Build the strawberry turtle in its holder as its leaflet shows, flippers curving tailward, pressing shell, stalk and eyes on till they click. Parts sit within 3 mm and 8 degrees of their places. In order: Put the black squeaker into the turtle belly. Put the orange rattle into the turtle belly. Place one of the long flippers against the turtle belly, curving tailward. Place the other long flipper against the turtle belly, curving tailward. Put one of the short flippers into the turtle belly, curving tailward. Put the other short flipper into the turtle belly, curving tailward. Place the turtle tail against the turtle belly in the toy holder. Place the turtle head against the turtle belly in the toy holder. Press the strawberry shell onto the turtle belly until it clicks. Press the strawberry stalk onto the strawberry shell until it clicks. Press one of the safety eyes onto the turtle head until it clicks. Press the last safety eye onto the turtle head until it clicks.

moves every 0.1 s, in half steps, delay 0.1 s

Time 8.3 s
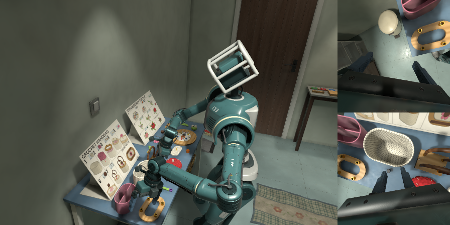C526 R486721522465594494482500598038e521682600 L474707433471595488576530558110e553653399

R502558477500500497500
R501550496
R499536501
R501522501
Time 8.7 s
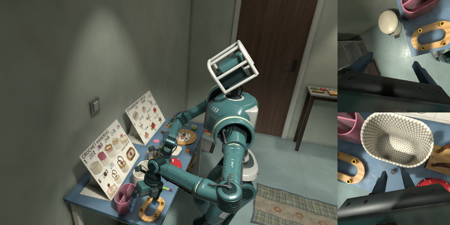C526 R486731517467594494482500598038e521685594 L474706433471595488576530558110e553653399

hold
R499502501
hold
R500500500
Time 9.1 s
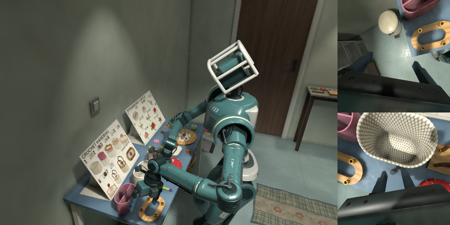C526 R486734517467594494482500598038e522686594 L474706433471595488576530558110e553653399

R501502499
R501506499
R504514496
R507526493
R507534493
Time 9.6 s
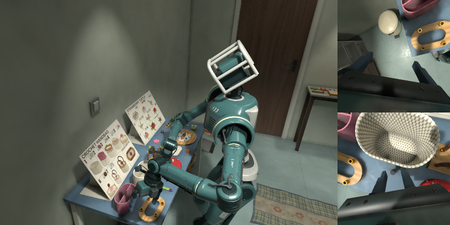C526 R486736517467594494482500598038e522686594 L474706433471595488576530558110e553653399

R505536494
R504534496
R503530497
R501522499
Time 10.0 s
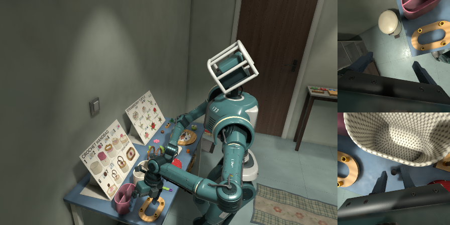C526 R488743516467594494482500598038e524689592 L474706433471595488576530558110e553653399

R500514500
R500508500
R500504500
hold
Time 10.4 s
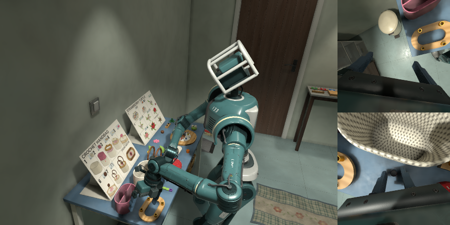C526 R488747515467594494482500598038e525690592 L474706433471595488576530558110e553653399

hold
R501500501500500500462
hold
R500500500
hold
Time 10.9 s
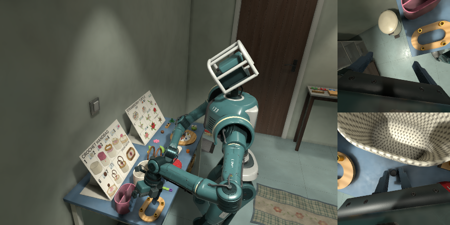C526 R488747516467594494482500598028e525690592 L474706433471595488576530558110e553653399

hold
hold
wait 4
R500494500
R500482500
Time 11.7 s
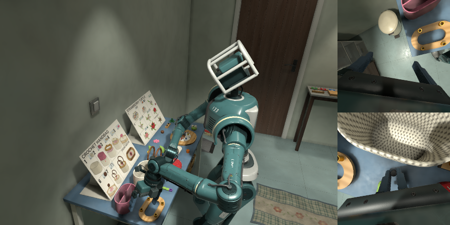C526 R488747515467594494482500598017e525690592 L474706433471595488576530558110e553653399

R500462500
R500438500
R499416501
R500402508500504500500
